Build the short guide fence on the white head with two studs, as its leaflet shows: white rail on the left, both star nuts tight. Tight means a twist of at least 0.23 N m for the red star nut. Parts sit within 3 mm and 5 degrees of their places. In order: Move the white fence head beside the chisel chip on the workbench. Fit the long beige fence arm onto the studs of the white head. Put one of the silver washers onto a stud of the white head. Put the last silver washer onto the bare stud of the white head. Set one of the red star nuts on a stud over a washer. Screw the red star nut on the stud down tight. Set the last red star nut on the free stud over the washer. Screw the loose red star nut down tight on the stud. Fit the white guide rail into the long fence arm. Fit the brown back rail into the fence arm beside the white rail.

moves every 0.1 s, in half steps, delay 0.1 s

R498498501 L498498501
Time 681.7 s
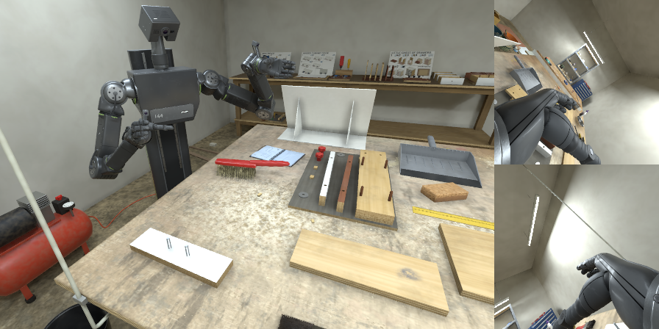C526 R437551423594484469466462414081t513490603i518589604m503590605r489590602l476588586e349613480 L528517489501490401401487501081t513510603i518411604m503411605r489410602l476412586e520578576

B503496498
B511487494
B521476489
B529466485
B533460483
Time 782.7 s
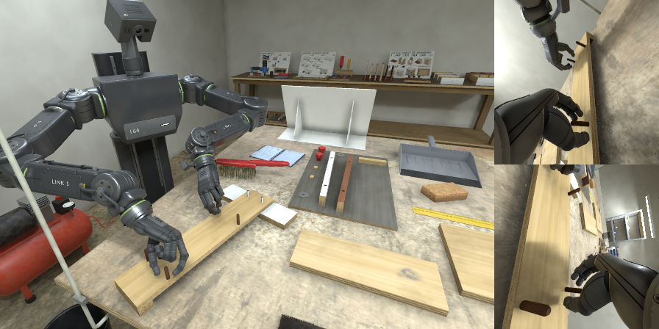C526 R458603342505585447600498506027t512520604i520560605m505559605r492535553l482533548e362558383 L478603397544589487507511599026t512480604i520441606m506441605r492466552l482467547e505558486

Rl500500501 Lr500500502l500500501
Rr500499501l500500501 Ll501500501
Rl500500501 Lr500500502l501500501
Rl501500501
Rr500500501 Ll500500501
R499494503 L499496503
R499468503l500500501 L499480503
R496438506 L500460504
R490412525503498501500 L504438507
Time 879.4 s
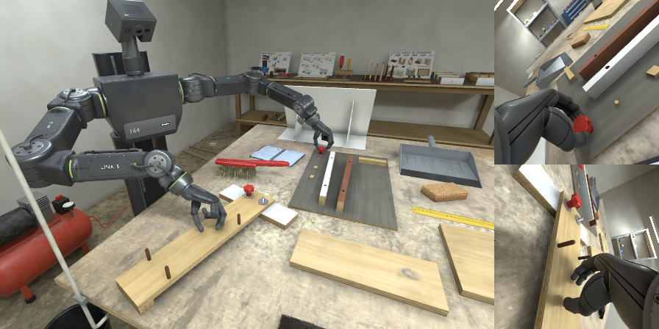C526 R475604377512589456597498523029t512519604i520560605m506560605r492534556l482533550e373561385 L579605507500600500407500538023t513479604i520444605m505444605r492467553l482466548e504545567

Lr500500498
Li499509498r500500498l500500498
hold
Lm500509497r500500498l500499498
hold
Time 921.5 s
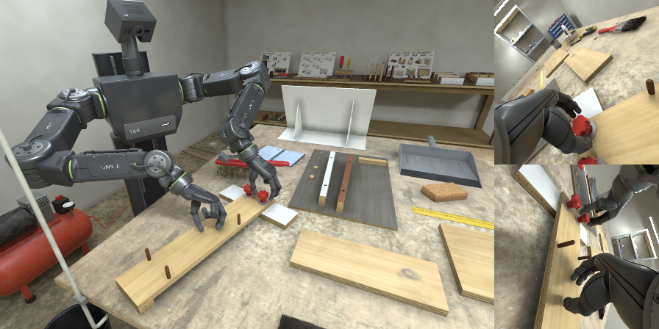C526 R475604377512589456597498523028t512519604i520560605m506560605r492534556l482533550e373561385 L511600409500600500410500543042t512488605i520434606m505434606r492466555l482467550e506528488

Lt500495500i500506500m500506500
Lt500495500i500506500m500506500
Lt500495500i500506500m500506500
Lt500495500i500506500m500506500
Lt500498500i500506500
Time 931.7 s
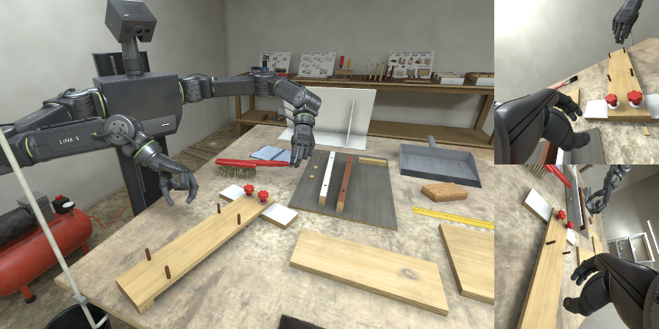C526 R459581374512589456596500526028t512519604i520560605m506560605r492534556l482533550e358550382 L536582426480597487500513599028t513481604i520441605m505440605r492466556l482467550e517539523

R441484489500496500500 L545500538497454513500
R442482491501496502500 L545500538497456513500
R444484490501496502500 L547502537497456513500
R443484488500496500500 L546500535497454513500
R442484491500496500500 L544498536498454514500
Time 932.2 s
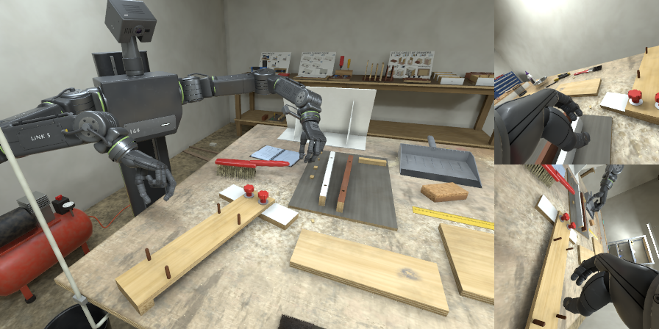C526 R446578372514589456596500529028t512519604i520560605m506560605r492534556l482533550e345548382 L546583433476594478466514593028t513481604i520441605m505440605r492466556l482467550e516538532

R442482491500496500500 L544498536498454514500
R442484491 L545500538497454513500
R441484489501496502500 L546500535497454513500
R441484489501496502500 L545500538497454513500
R441482489500496500500 L544498536497454513500
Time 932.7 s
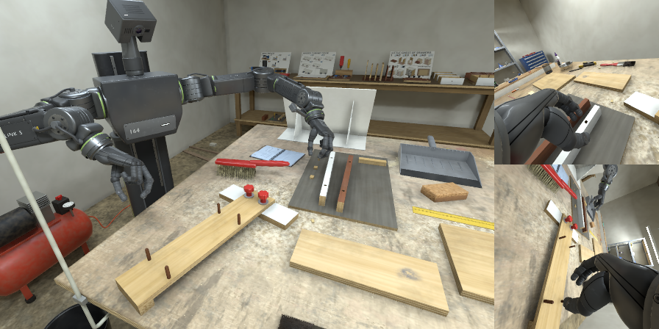C526 R434574370515589457595500532028t512519604i520560605m506560605r492534556l482533550e333546385 L556583441476591467436510576028t513481604i520441605m505440605r492466556l482467550e515537538

R444484490500496500500 L544500536497454513500
R447484492500496500500 L544500536497454513500
R454486493 L544500536497456513500
R461488493 L542504535497458513500e499490503
R471492494500498500500 L530520525498468510500
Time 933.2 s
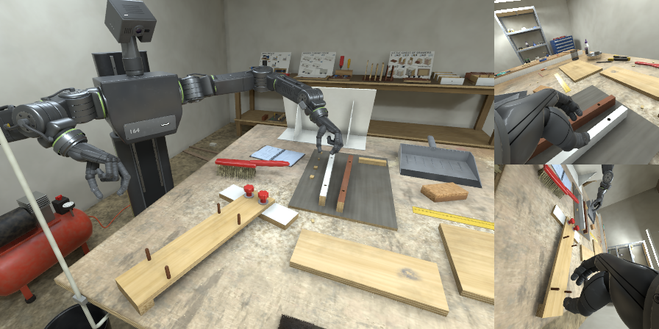C526 R423571368516589457594500535028t512519604i520560605m506560605r492534556l482533550e323545389 L566583448479588458413503550028t513481604i520440605m505440605r492466556l482467550e514537541

R478494495 L519534515498480505500
R486496498 L508532507501490502500
hold
hold
hold
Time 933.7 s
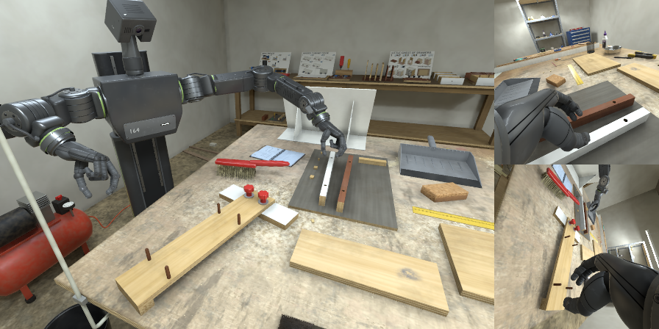C526 R419570366517589457593500536028t512519604i520560605m506560605r492534556l482533550e320544391 L571588451482587454407499536028t513481604i520440605m505440605r492466556l482467550e515536541

hold
hold
hold
R498500501
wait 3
R498500501
hold
hold
L499528507
L500556513497500499500
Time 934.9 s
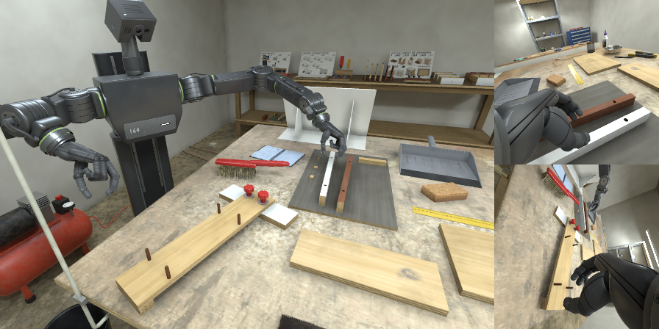C526 R419570366517589457593500536028t512519604i520560605m506560605r492534556l482533550e320544391 L571588451482587454407500536028t513481604i520440605m505440605r492466556l482467550e515536541

L500574513
L500572509
L498560505
L499546503
L498528501
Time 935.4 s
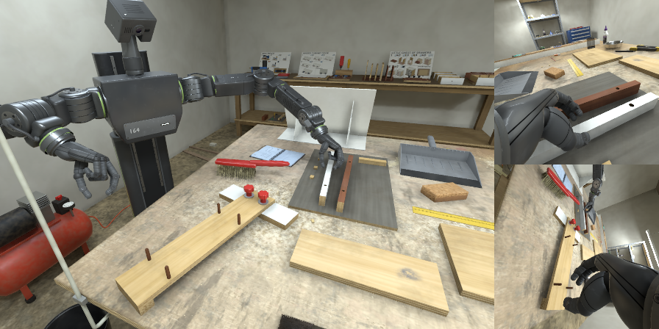C526 R419570366517589457593500536028t512519604i520560605m506560605r492534556l482533550e320544391 L571601453482587453407500536028t513481604i520440605m505440605r492466556l482467550e515541540

hold
hold
hold
hold
Lt500495500i500504500m500504500
hold
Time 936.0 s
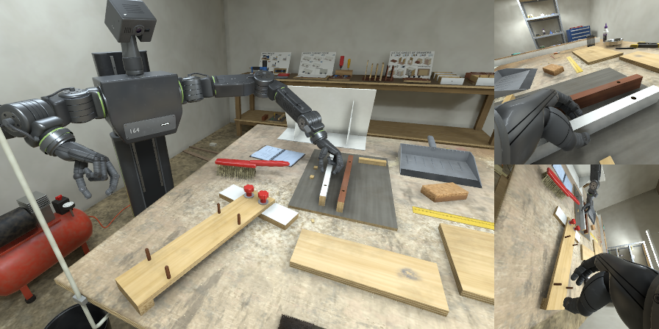C526 R419570366517589457593500536028t512519604i520560605m506560605r492534556l482533550e320544391 L571605453482587453407500536028t513481604i520440605m505440605r492466556l482467550e515542539

Li500504500m500504500
Lt500496500i500504500m500504500
Li500504500m500504500
Lt500496500i500504500m500504500
Lt500498500i500501500m501500500r500500499
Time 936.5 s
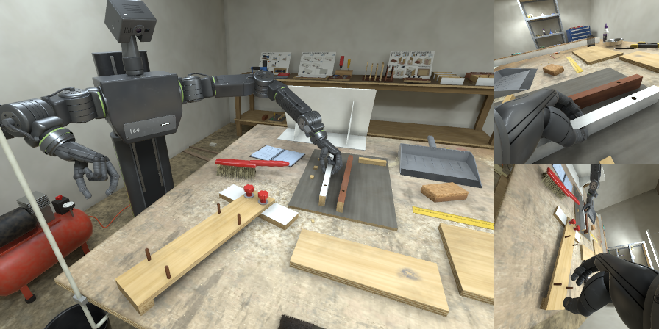C526 R419570366517589457593500536028t512519604i520560605m506560605r492534556l482533550e320544391 L571605453482587453407500536016t513475605i520446605m505446605r492466556l482467550e515542539

Lt501491498i499503499m500503499r500500498l500500499
Lt501485494i499506497m500506497r500500497l501500498
Lt501484494i499508497m499507497
Lt501484494i499510497m499509496r500500498l501500498
Lm500508497r500500498l500500498
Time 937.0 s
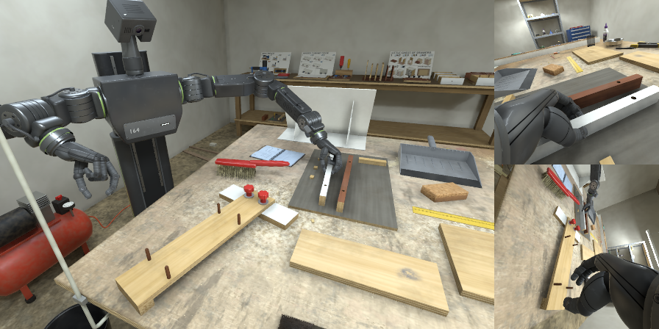C526 R419570366517589457593500536028t512519604i520560605m506560605r492534556l482533550e320545391 L571605453482587453407500536013t513473604i520447605m505447605r492466553l483467548e515542539

Lr500500498
Lr499500498l500500498
hold
Lr500500498l500499498
L498494501
L498480501i498509498m499508497r500499498
L496458502
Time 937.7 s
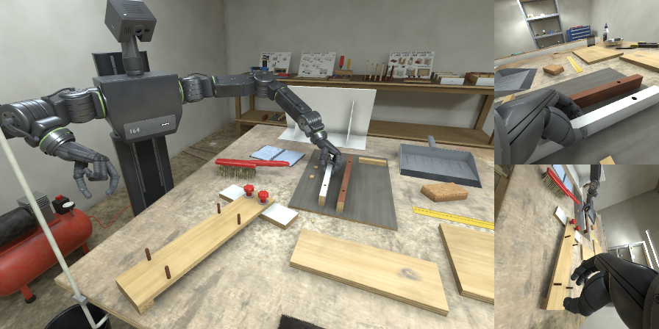C526 R419570366517589457593500536028t512519604i520560605m506560605r492534556l482533550e320544391 L571605453482587453407500536013t513473604i520447605m506447605r492466549l482466544e515542539

L496428502e496472511
L495400498500500500500e495470516
L487384491t502484495i499509497r500499499l500499499e494466514
L473384477500502500500e495466507
L448412452500506500500
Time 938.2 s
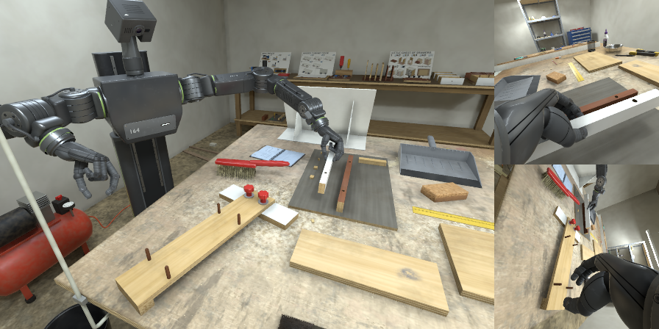C526 R419570366517589457593500536028t512519604i520560605m506560605r492534556l482533550e320545391 L571590452482587453407500536013t512473604i519447606m505447605r492465548l482466544e514537542

L423448429500508500500
L406478413500510500500
L401492406500510500500
L399496407500510500500e507480441
L399498407500510500500e505476433
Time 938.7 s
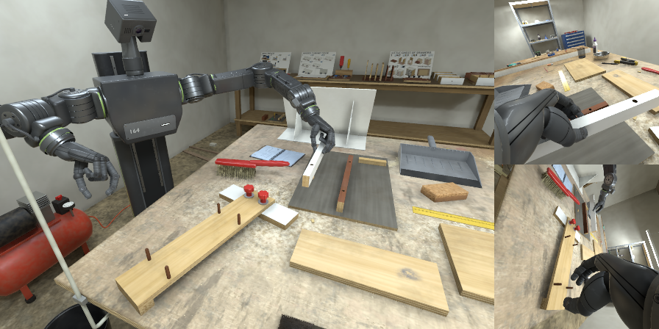C526 R419570366516589457593500536028t512519604i520560605m506560605r492534556l482533550e320545391 L556579438480587455409500540013t512473604i520448606m505447605r492464547l482465543e515532537

L399498407500510500500e502476428
L399498407500510500500e501482420
L398498405498512501500e497484417
L399498407498512501500e493484412
L399498407498510501500
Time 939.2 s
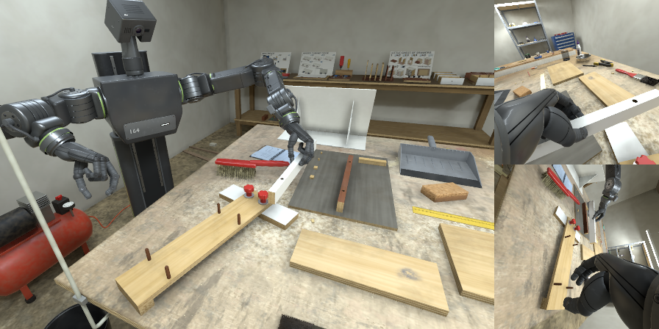C526 R418570366516589457593500536028t512519604i520560605m506560605r492534556l482533550e320545391 L534579417477587457412500547013t512473604i520448606m505447605r492464547l482465543e515528522

L399498407500510500500
L399498407500510500500
L399498407500510500500e471492400
L399498407498510501500e465496397
L399498407497510499500t503483494r500499499e460498400
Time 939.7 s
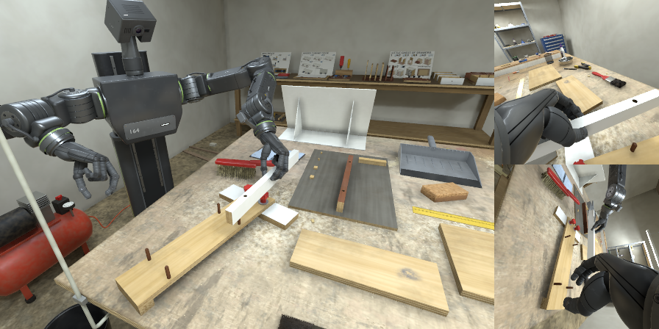C526 R418570366516589457593500536028t512519604i520560605m506560605r492534556l482533550e320545391 L512579397473587459416500554013t512473604i520448606m505447605r492464547l482465543e512526502

L400498409497510499500e453502400
L401500408500510500500e446508399
L401498408500510500500e439508403
R499498503 L402500410498510501500e435518405
L410512417497510499500e435526414
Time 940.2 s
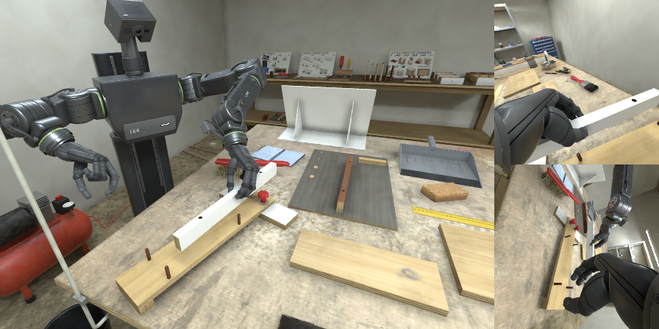C526 R418570366516589457593500536028t512519604i520560605m506560605r492534556l482533550e320545391 L491579377470587461420500560013t513473604i520448606m505447605r492464547l482465543e501526481

L424526431497508499500e439530425
L452542457
L477548480
L494536496
hold
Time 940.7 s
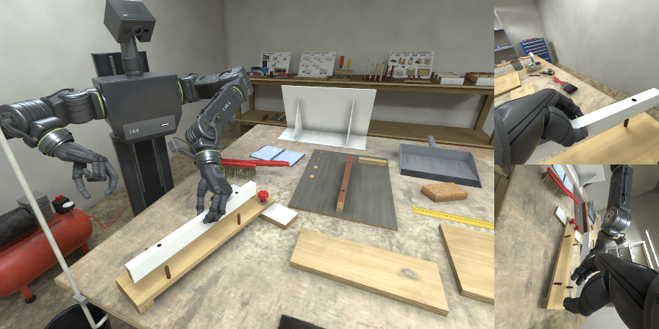C526 R418570366517589457593500536028t512519604i520560605m506560605r492534556l482533550e320545391 L476586363469587462423500564013t513473604i520448606m505448605r492464547l482465543e490531467

L502504504
hold
hold
hold
hold
hold
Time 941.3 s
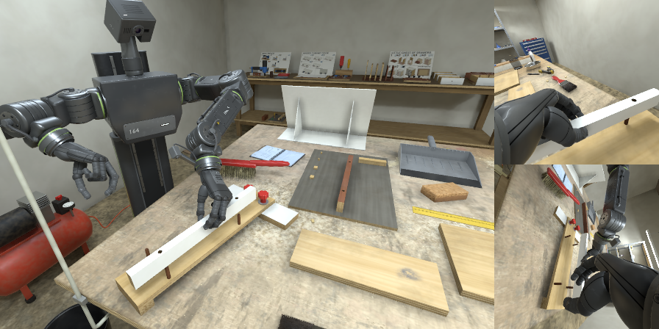C526 R418570366517589457593500536028t512519604i520560605m506560605r492534556l482533550e320545391 L476588363469587462423500564013t513473604i520448606m505448605r492464547l482465543e490533467

L503498505
hold
hold
L500496504
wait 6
L504506507496498502500
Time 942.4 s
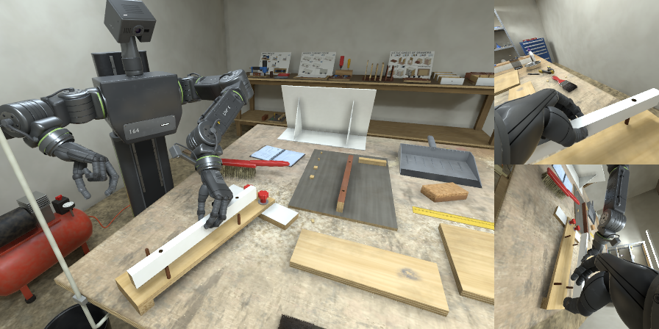C526 R418570366517589457593500536028t512519604i520560605m506560605r492534556l482533550e320545391 L477588363469587462423500564013t513473604i520448606m505448605r492464547l482465543e491533467

L503512510494498505500
L503510510494498505500
hold
L500500504
hold
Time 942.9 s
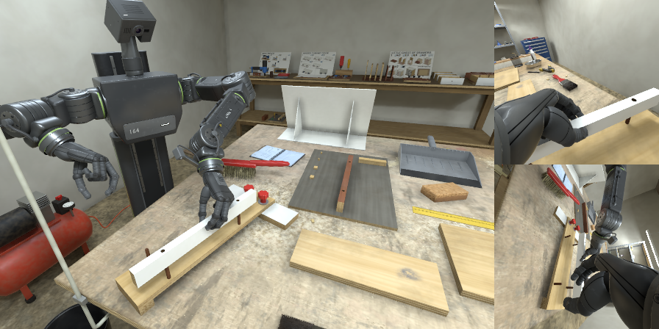C526 R418570366517589457593500536028t512519604i520560605m506560605r492534556l482533550e320545391 L477590364467585459422501563013t513473604i520448606m505448605r492464547l482465543e492534468

hold
hold
hold
hold
L499502503
L499506503497500499500
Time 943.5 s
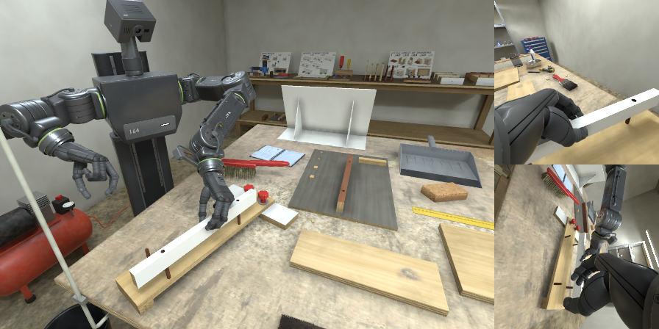C526 R418570366517589457593500536028t512519604i520560605m506560605r492534556l482533550e320545391 L477590364467585459422500563013t513473604i520448606m505448605r492464547l482465543e492534468

L499508503
L499508503
L502506504
L504504503
L502502504
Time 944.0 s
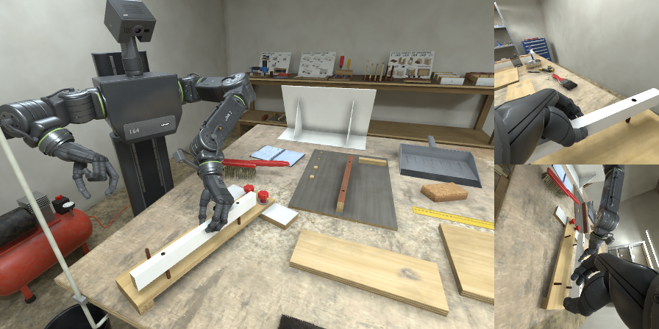C526 R418570366517589457593500536028t512519604i520560605m506560605r492534556l482533550e320545391 L477592364467585458422501563013t513473604i520448606m505448605r492464547l482465543e492536468

L500500504
L496500506
L496500506
L497500504
L500500500
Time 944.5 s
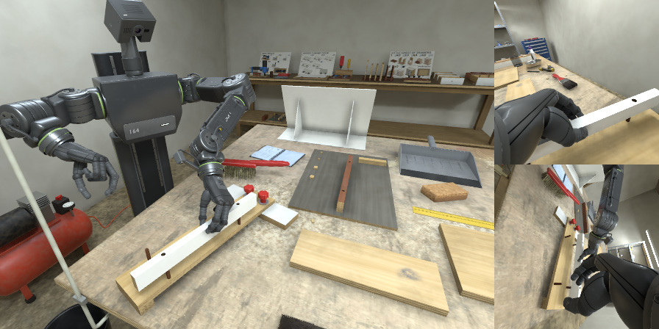C526 R418570366517589457593500536028t512519604i520560605m506560605r492534556l482533550e320545391 L477592364467585458422501563013t513473604i520448606m505447605r492464547l482465543e493536468

hold
L503500501
L501500502
L500502504
hold
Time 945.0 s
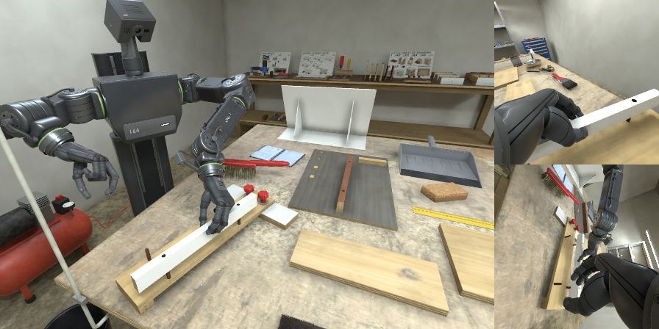C526 R418570366517589457593500536028t512519604i520560605m506560605r492534556l482533550e320545391 L477593364467585458422501563013t513473604i520448606m505447605r492464547l482465543e492536468

hold
hold
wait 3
L499508503501498502500e494500496
L500520504
L500528504
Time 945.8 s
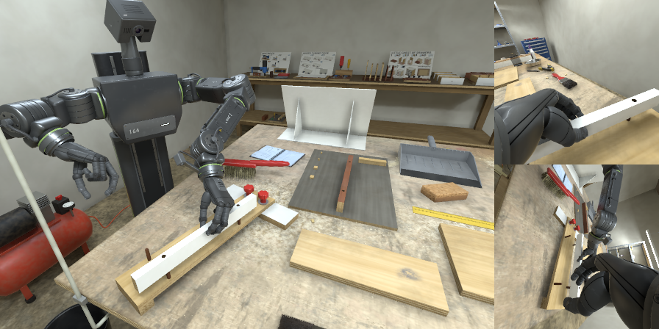C526 R418570366517589457593500536028t512519604i520560605m506560605r492534556l482533550e320545391 L477594364467585458422501563013t513473604i520448606m505447605r492464547l482465543e492537468

L500528504
L499524503502500499500
L499518503
L499512503
hold
